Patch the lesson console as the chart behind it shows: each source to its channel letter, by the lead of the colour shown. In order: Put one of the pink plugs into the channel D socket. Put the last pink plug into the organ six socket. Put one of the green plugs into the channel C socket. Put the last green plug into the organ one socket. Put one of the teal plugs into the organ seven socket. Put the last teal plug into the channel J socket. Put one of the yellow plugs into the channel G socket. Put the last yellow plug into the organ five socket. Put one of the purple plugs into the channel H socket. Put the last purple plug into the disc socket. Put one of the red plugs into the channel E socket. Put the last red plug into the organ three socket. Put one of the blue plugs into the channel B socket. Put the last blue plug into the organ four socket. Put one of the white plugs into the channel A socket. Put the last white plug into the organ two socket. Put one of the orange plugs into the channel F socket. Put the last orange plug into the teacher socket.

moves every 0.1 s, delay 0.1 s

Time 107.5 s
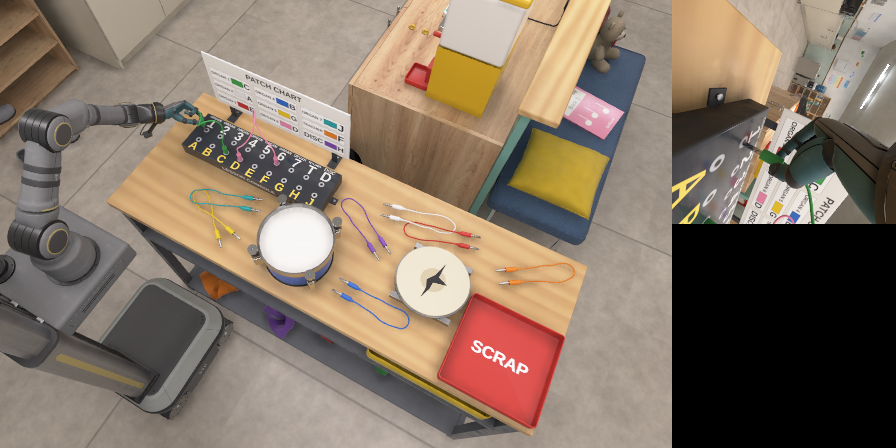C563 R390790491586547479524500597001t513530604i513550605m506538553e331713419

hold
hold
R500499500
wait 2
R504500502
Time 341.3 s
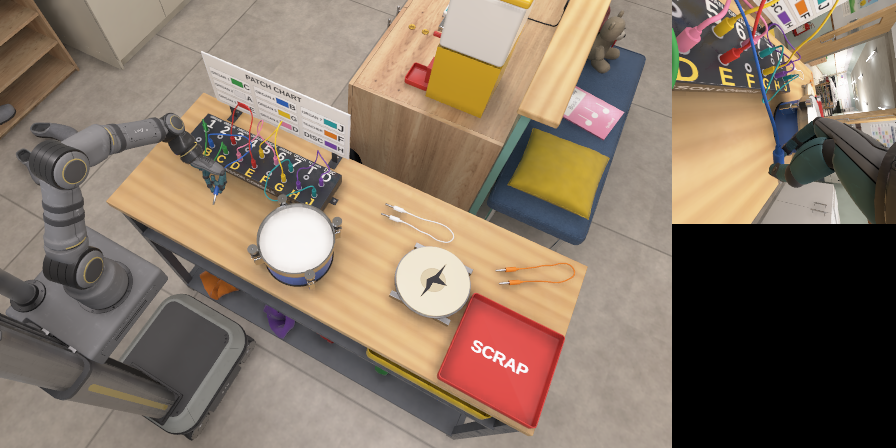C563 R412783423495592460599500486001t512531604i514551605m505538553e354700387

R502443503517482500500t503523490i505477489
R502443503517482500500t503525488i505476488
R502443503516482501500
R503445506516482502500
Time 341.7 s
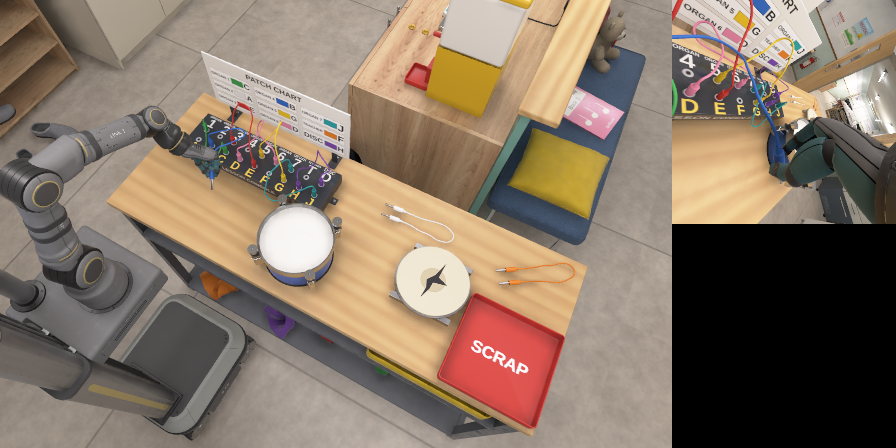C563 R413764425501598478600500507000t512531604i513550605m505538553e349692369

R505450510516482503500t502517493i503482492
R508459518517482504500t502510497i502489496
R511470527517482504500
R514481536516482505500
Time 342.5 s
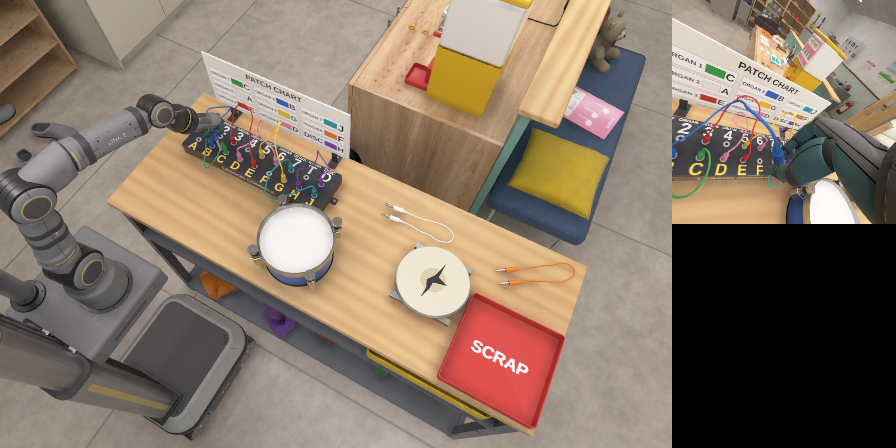C563 R419746443492599513589501546001t512530604i513551605m505538553e349690362

R521503551515482509500t502522491i503479491
R519510546514482510500t503523489i503477489
R516519540514482511500t504524488i504476488
R513530532514482512500
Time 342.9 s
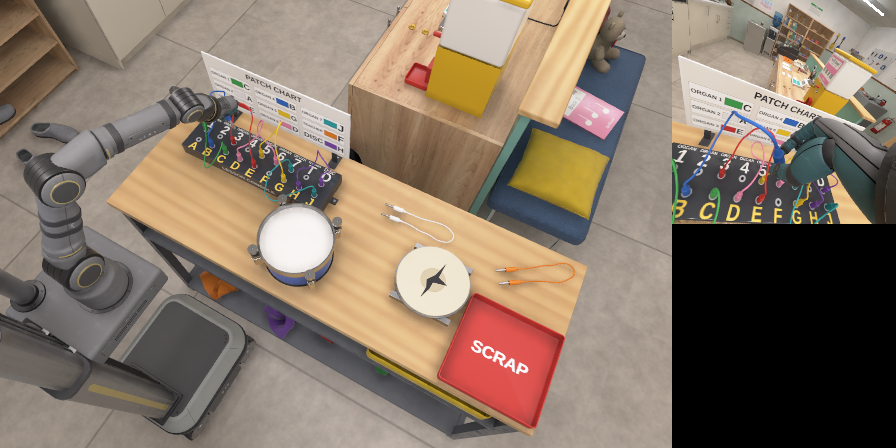C563 R424747460479595525578501563000t511532604i515550605m505538553e358695374

R510541523513482512500t506523489
R508549516513482513500
R507554511512482514500
R506556509511482514500
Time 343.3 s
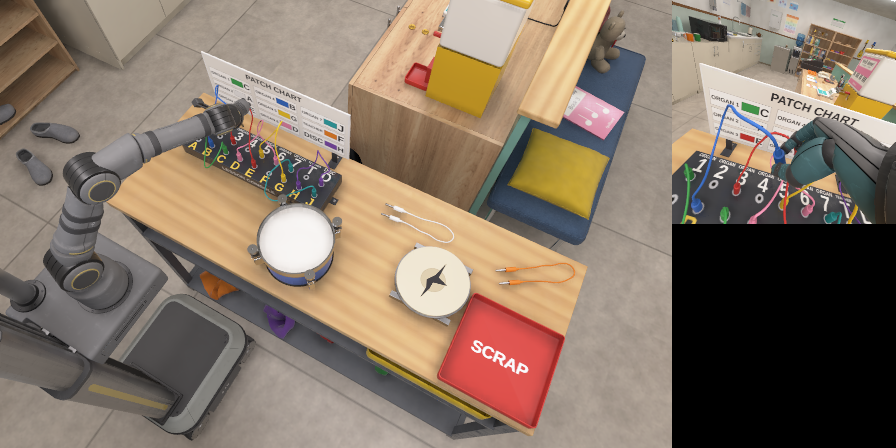C563 R427760467461587531563501577000t510532603i515550605m505538553e371703380

R506556508510483514500t507520491i502479490
R505555508509484513500t508522490i503477489
R504552507507487511500t504516494i501484494
R503545505505490509500t502511497i500489497
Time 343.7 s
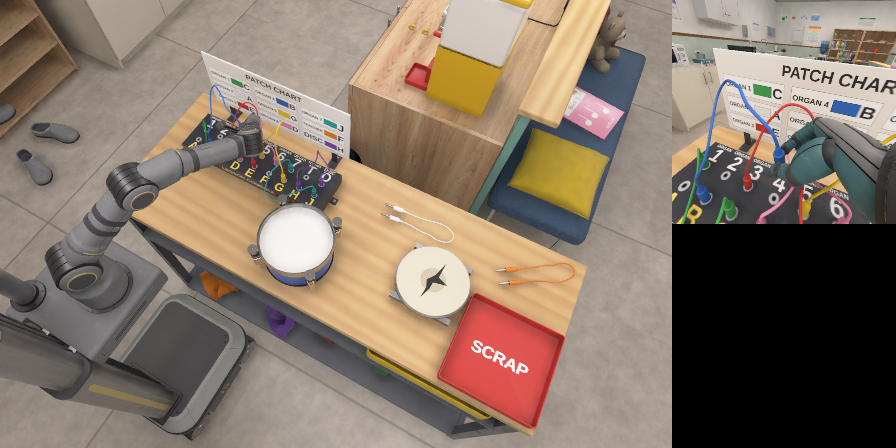C563 R428777470442576530547501588000t512532604i514550605m505538553e386717383

R501537503503494506500i502489496
R501526501502497503500t502512496i502488496
R500515500t502513496i502487496
hold
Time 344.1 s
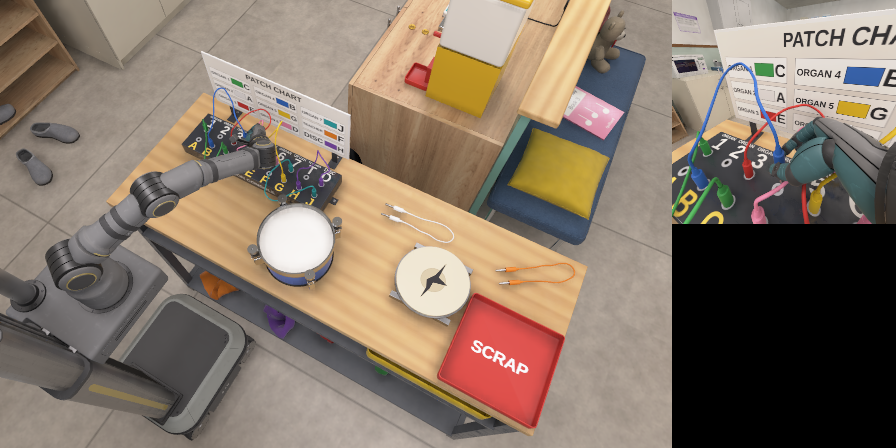C563 R429789471435571529541500591001t512531604i513551605m505538553e393730386

hold
R500500500
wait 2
R498503501
R496506501
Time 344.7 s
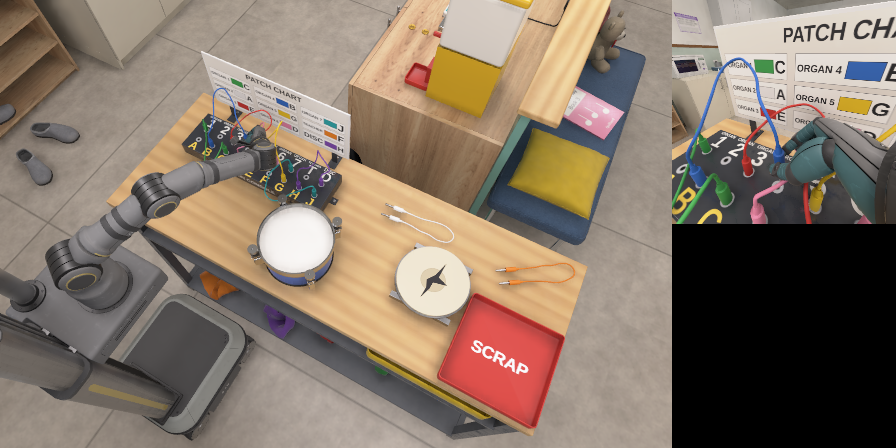C563 R429790471435571529541500591001t512531605i513551606m505538553e394731386

R495508501
R496509501
R498508501
R499507500
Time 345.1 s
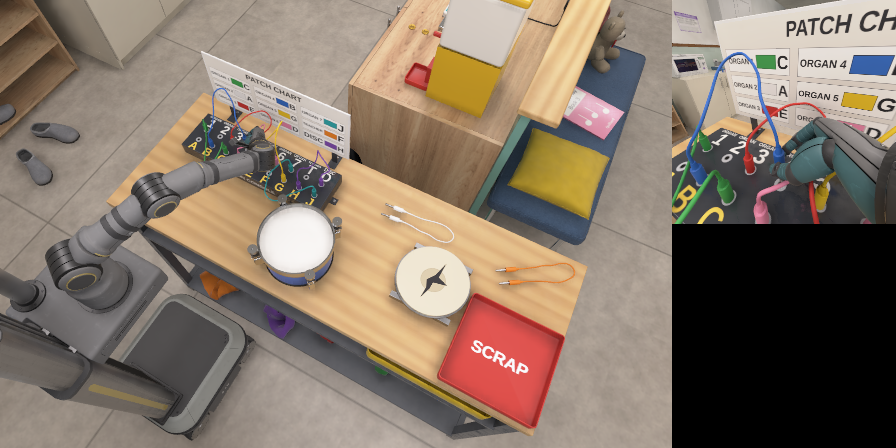C563 R427792472436571529541500591001t512531605i513551606m505538553e394732386

hold
R500502500
hold
hold
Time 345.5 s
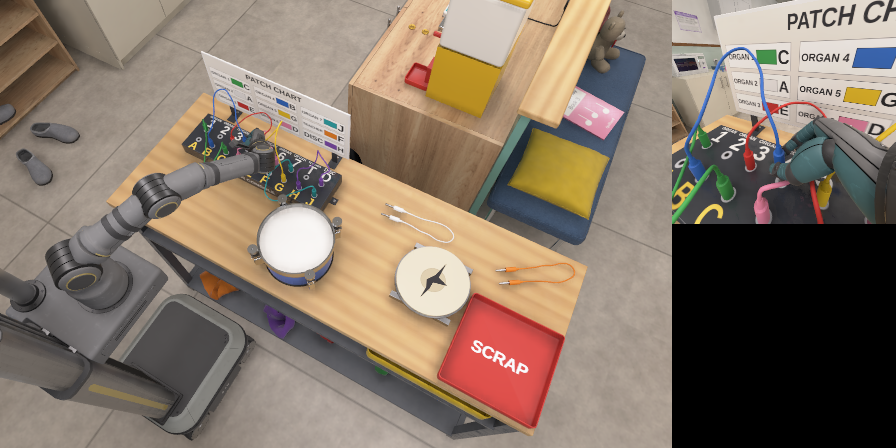C563 R427794472435571529541500591001t512531605i513551606m505538553e394732386

hold
R501502499501500502500
R502504498502500504500
R502507498
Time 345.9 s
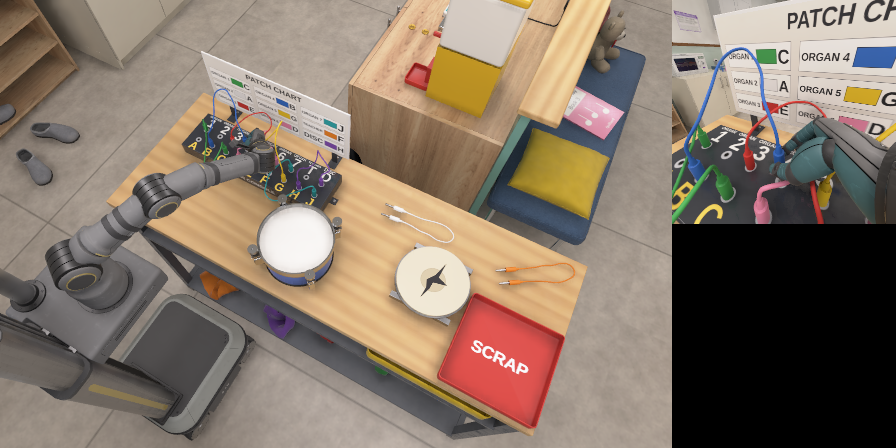C563 R427794472435571529541500591001t512531605i513551606m505538553e394733386

R501510499
R500510500
R500508500t502514495i503485495
R500507499t502517493i503483493
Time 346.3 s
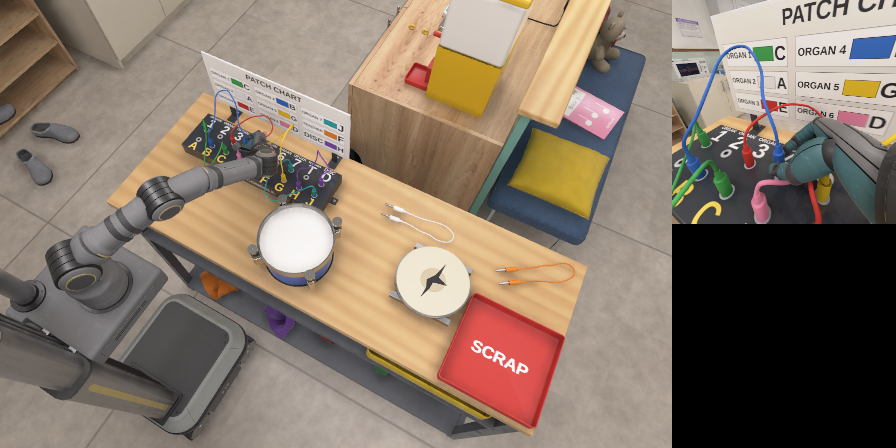C563 R427796472433568530541500591001t513531605i513551606m505538553e395736386

Rt502518493i503482493
Rt501512495i502487495m500500502
Rt500501498i500497498m500499504
Rt500494500i499503500m500498507
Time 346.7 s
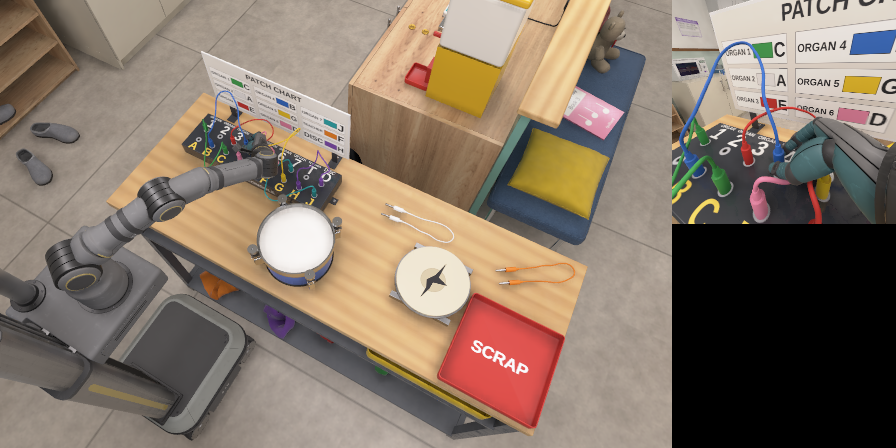C563 R428797471433568530541500591001t513531605i514551606m505538553e395736386

Rt499493500i498504500m500499507
Rt499493500i499504500
Rt499494500m500501503
hold
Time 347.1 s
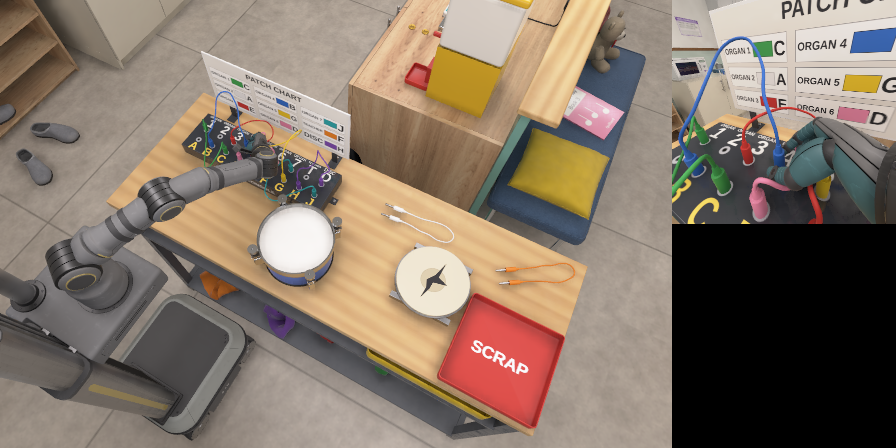C563 R428798471433568530541500591008t513525604i513555605m505536561e395736386

R500499500500500499500i500499500
R500493500497500493500i500499500m500500501
R500485501494500486500
R500479501491500480500
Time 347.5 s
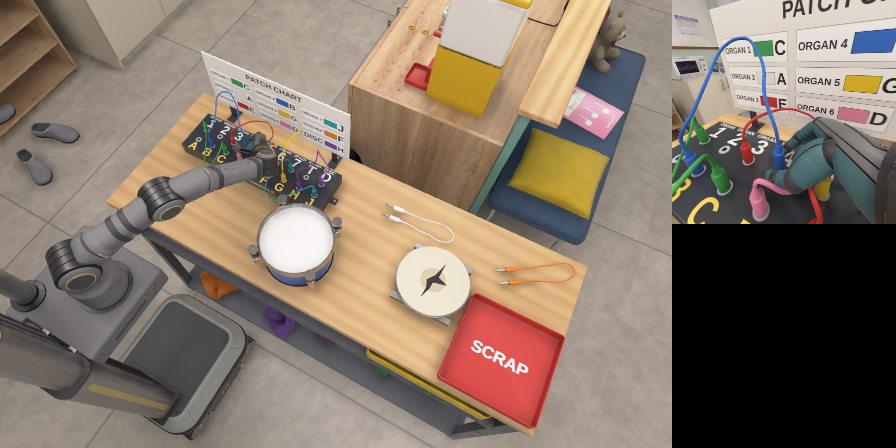C563 R428797471434570529541500591011t513522604i513555605m505537562e395735386

R500477501490500478500t500500501
R499482501490500477500t500501501
R498489501490500476500
R497494502490500476500t500502500
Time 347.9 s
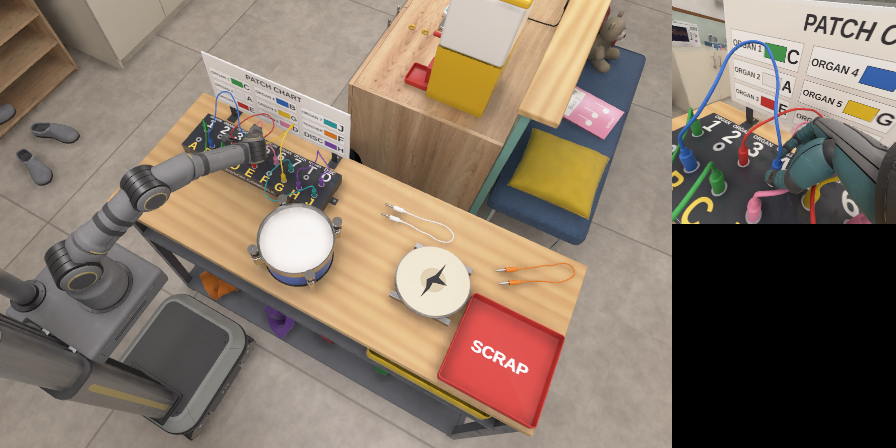C563 R428792471452585521541500591012t512522605i513555605m505537562e388724388

R497497502489500476500t500505499i500498500
R496497502489500476500t500507499i500496500
R497498501490500477500
R497498501493500484500t500504500i500496500
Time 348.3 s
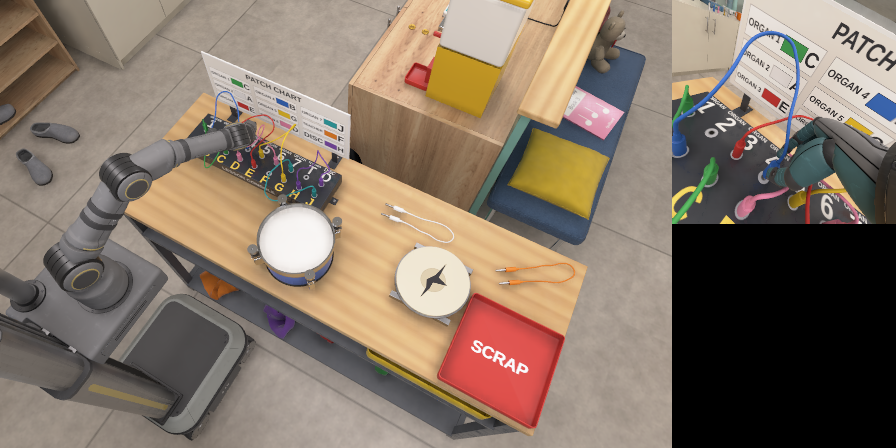C563 R428791472477597510541500591007t512526604i513553605m505537562e380717390

R499499500496500491500t501500500i500498500
Rt501506498i501493498m500500499
R501501500t500501500i500498500m499500500
R500505500t500505499i501495499m500500499
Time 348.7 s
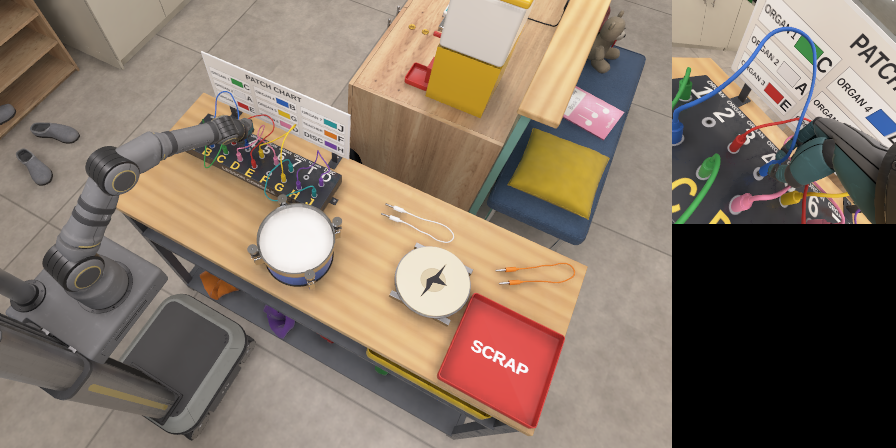C563 R428790472491599504541500591000t513530604i513549605m505537562e375714392

R500510500t501514495i502487495m500500498
R500516500t502523490i504478489m500500497
R500520499t503523489i505478488
R500523499t502522490i504479489m500500497
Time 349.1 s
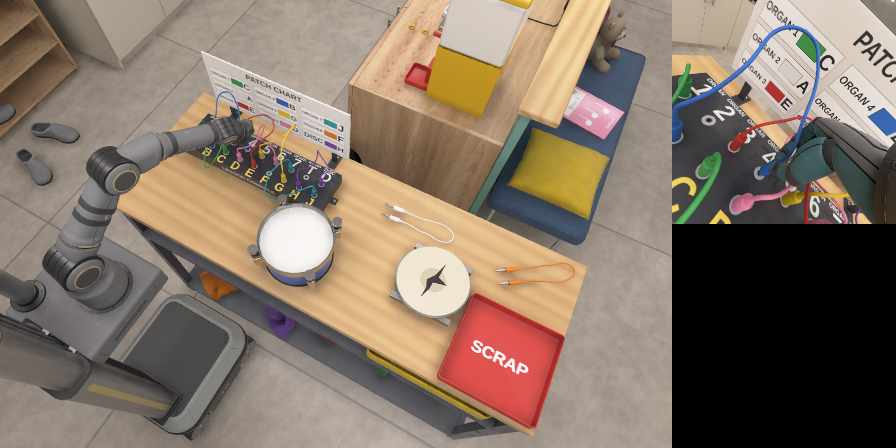C563 R428792472491600505541499591000t513532603i514546604m505537560e375714392

R501524499t502521490
R501518499t501520491i504480490m500500497
Rt501520491
Rt500519491i503482491m500500497
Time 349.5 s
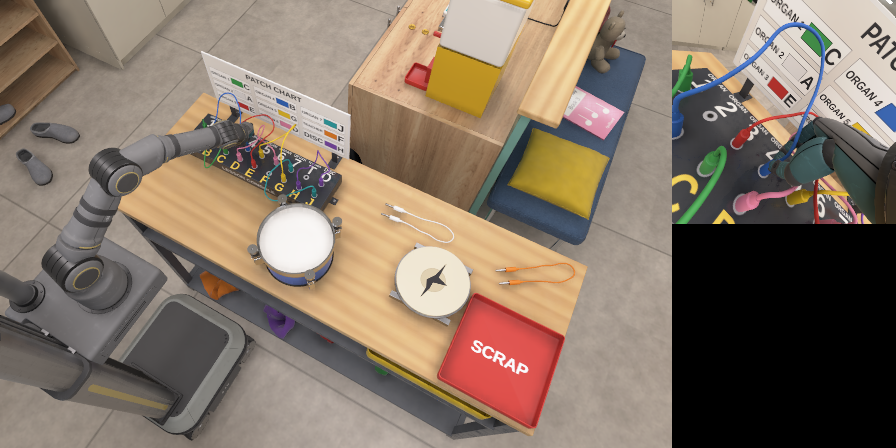C563 R428795472492600506541498591000t515533603i514546604m505537557e377715392

Rt500518492i503482492
Ri503483492m500500498
Rt500519492m500500498
R500513499i503483492m500501498
R500504499
R500499499t500516493i503485493m500501500
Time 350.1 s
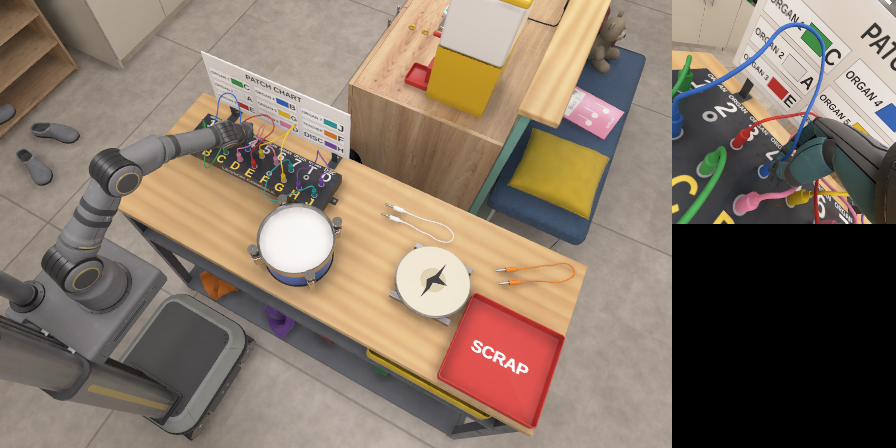C563 R428795472492600506541498591000t515532603i514546604m505538553e377716392

R501498499t499506498i501495498m500499504
R501497499t498494500i499507500m500497505
R501494499t498489501i499511501m500499508
R501487499t498488501i499511501
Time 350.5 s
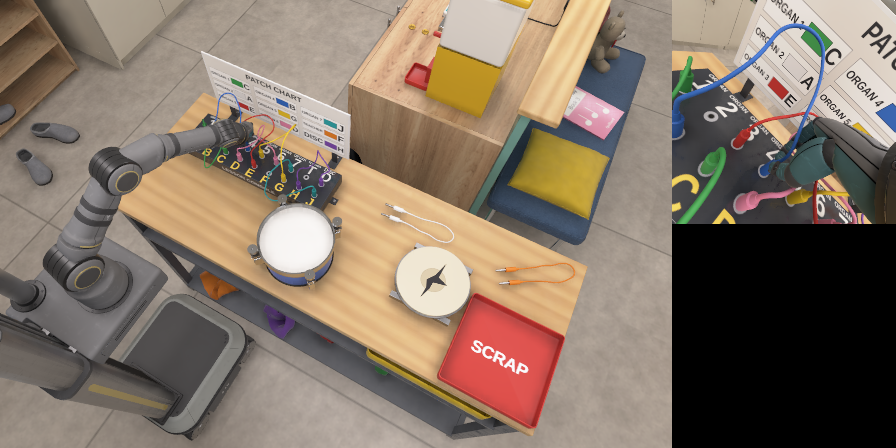C563 R428794472491600504541500591000t514530603i513549604m505536557e376715392

R500480500t499492501
R500473500t500497500i500502500m500500502
R500469500m500500501
R501471499
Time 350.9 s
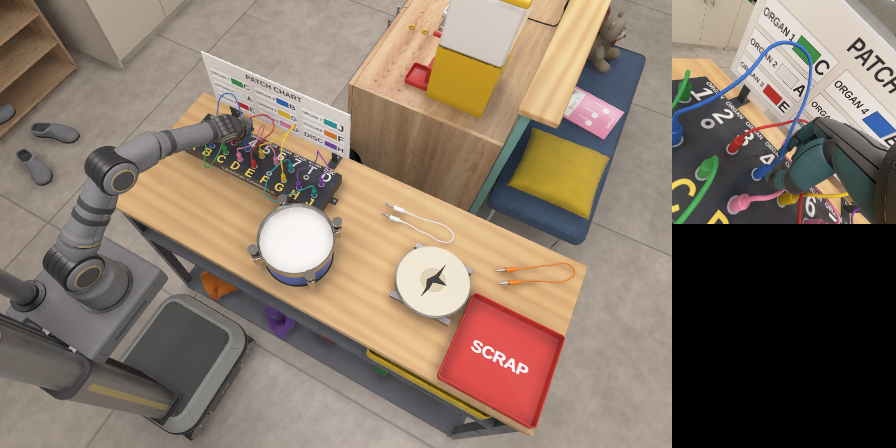C563 R428788472491600504541500591013t512521604i513558605m505536562e375713391

hold
R501491499
hold
hold
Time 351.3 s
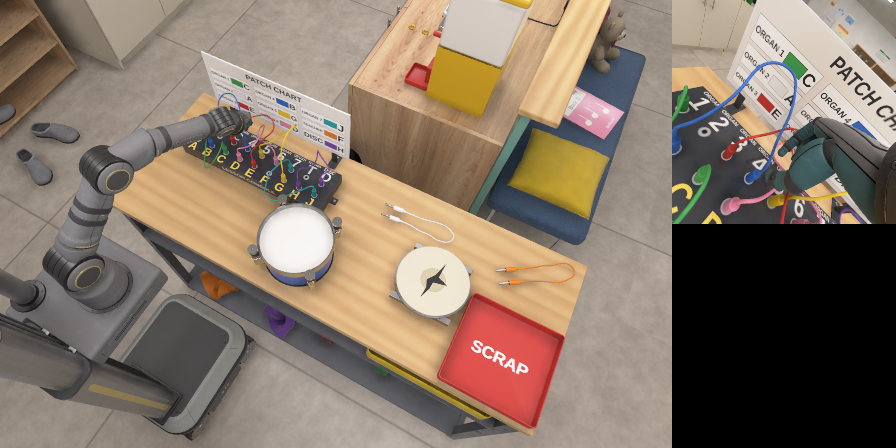C563 R428782472491600504541500591013t512521604i513557605m505536562e373711390

R500500500
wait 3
R500501500
hold
hold
R500500500
hold
hold
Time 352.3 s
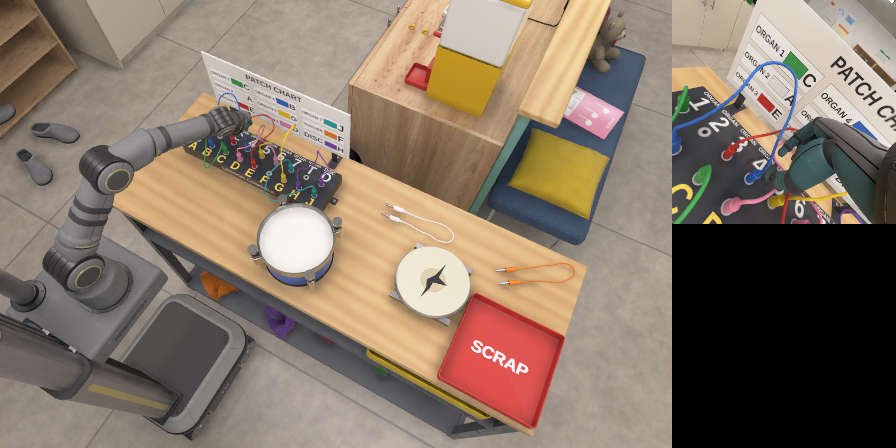C563 R428782472491600504541500591013t512521604i513557605m505536562e373711390

R496497490
R491494478
R485489465
R481484458500500501500
R481475459502500504500
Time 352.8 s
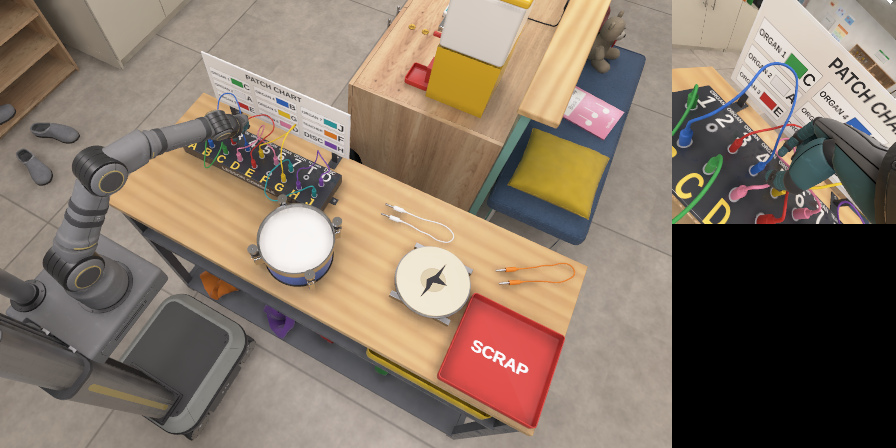C563 R425781466491600504541500591013t512521604i513557605m505536562e371707386

R484466466503500508500
R489456481505500513500
R493450497507499517500
R495453516507499518500
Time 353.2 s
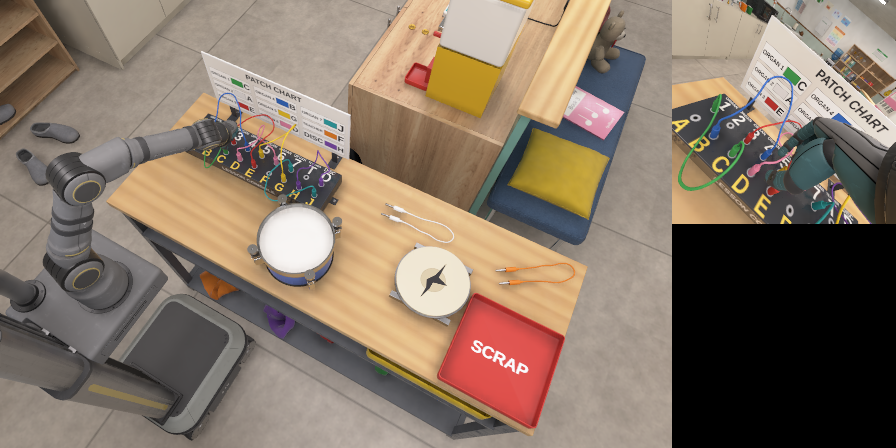C563 R420771455485599508541500591013t512521604i513557605m505536562e366698376

R495462530507499518500
R494476539506500514500
R494488540505500511500
R495496530
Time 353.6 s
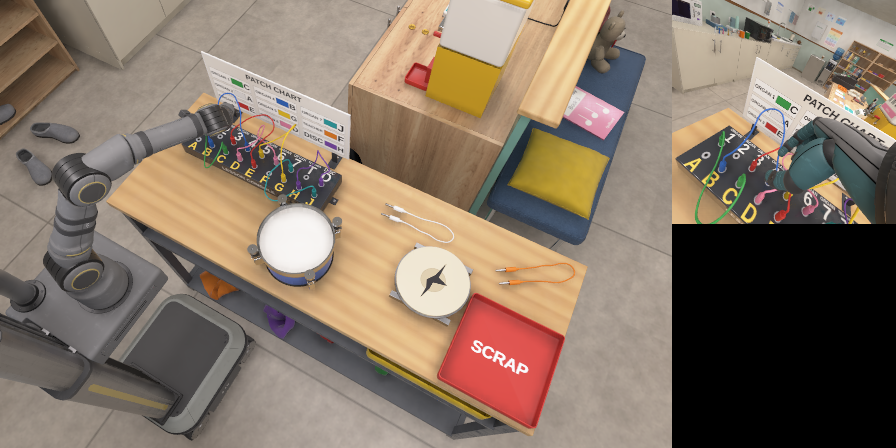C563 R417758462466593515540500591013t512521604i513557605m505536562e369701378

hold
hold
hold
hold
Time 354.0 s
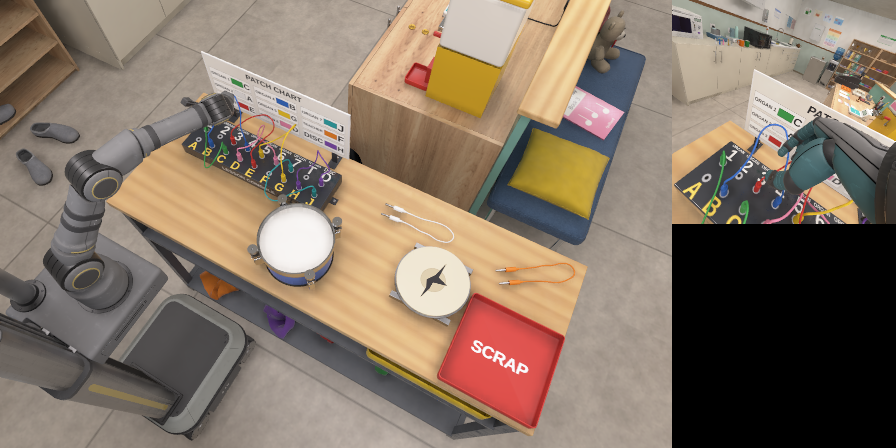C563 R416757470461591517540500591013t512521604i513557605m505536562e371704382

hold
B500497500
B500491500
B500483500
B500476500
